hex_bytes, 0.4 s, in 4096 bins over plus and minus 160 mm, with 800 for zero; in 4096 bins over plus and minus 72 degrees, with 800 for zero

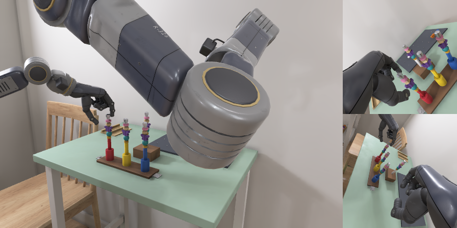R 61 150 626, -11 98 14, -63 -17 75, 14, tips 17 27 106, 17 67 108, 6 44 74, -10 40 66, -21 39 59. L -217 227 791, 28 94 20, -77 34 -54, 25, tips 15 -19 124, 15 -75 125, 7 -44 74, -10 -40 66, -22 -39 59. Base. Camera 391, 1 26 97, 100 -2 0

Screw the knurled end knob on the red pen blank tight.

8037FC7FE800800800DAC80080080080080080080080080080080080080080080080790779E800800800BCD800800800800800800800800800800800800800800800800800800
